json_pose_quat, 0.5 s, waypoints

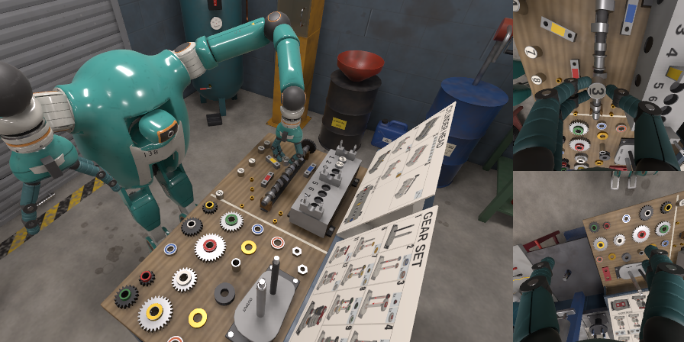R 418 -319 1205, 0 0 -100, 0 100 0, 126, tips 0 -75 146, 12 74 147, -12 74 147. L 462 287 955, 0 -1 -100, 98 21 -1, 19, tips 0 18 145, 12 -18 146, -12 -19 146. Base. Camera 901 -341 1629, -49 53 -70, 73 69 1
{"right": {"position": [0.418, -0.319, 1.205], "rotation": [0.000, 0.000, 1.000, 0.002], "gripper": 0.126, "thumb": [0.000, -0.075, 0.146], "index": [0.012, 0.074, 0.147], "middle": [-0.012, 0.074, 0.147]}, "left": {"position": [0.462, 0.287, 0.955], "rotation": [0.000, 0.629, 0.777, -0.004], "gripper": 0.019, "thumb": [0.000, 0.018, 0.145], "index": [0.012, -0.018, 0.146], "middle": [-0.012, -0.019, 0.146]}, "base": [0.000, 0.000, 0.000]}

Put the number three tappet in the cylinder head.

{"right": {"position": [0.418, -0.319, 1.204]}, "left": {"position": [0.586, 0.390, 0.983], "rotation": [0.001, 0.633, 0.774, -0.003], "gripper": 0.005, "thumb": [0.000, 0.007, 0.141], "index": [0.012, -0.011, 0.144], "middle": [-0.012, -0.010, 0.144]}}
